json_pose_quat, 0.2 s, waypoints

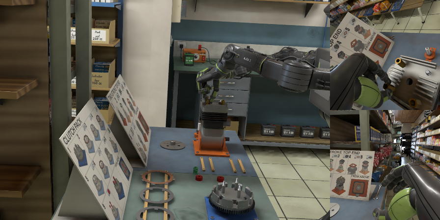R 539 -321 215, 48 62 -62, 86 -17 49, 47, tips 15 16 124, 21 78 126, 4 78 126, -13 78 122, -28 80 109. L 558 24 223, -1 1 -100, -80 60 1, 0, tips 13 -36 124, 20 -57 125, 7 -43 69, -10 -40 61, -21 -39 55. Base. Camera 733 1591 611, 0 -96 -27, -100 -1 5
{"right": {"position": [0.539, -0.321, 0.215], "rotation": [0.052, -0.630, -0.644, -0.431], "gripper": 0.047, "thumb": [0.015, 0.016, 0.124], "index": [0.021, 0.078, 0.126], "middle": [0.004, 0.078, 0.126], "ring": [-0.013, 0.078, 0.122], "little": [-0.028, 0.080, 0.109]}, "left": {"position": [0.558, 0.024, 0.223], "rotation": [0.003, 0.449, -0.894, -0.005], "gripper": 0.000, "thumb": [0.013, -0.036, 0.124], "index": [0.020, -0.057, 0.125], "middle": [0.007, -0.043, 0.069], "ring": [-0.010, -0.040, 0.061], "little": [-0.021, -0.039, 0.055]}, "base": [0.000, 0.000, 0.000]}

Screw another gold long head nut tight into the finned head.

{"right": {"rotation": [0.052, -0.630, -0.643, -0.432], "index": [0.021, 0.077, 0.126]}, "left": {"position": [0.559, 0.023, 0.224], "rotation": [0.005, 0.270, -0.963, -0.003], "gripper": 0.001, "thumb": [0.017, -0.058, 0.115], "index": [0.020, -0.037, 0.116], "middle": [0.007, -0.043, 0.066], "ring": [-0.010, -0.040, 0.059], "little": [-0.021, -0.040, 0.053]}}
